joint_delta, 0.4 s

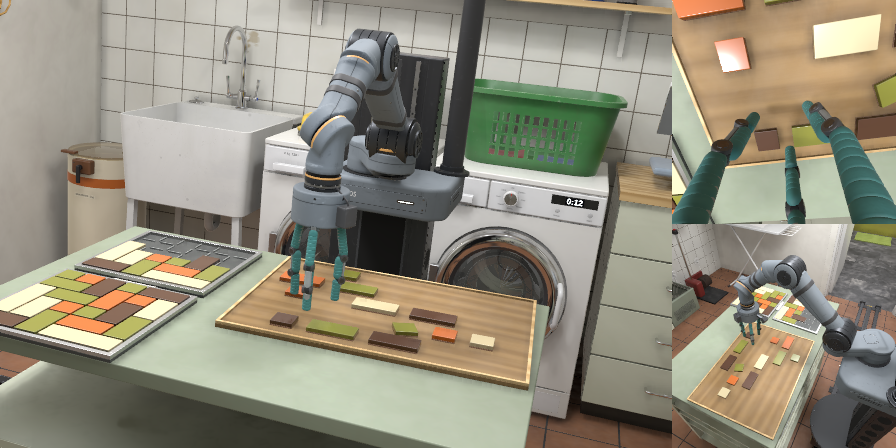R joints -27 30 42 88 -16 59 -56, 616 49 56, 0 0 -100, -60 80 0, 71. Torso joints 704. Camera 1891 456 573, -92 -27 -27, -31 95 9

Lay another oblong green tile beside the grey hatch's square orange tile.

R487450560402491540588500
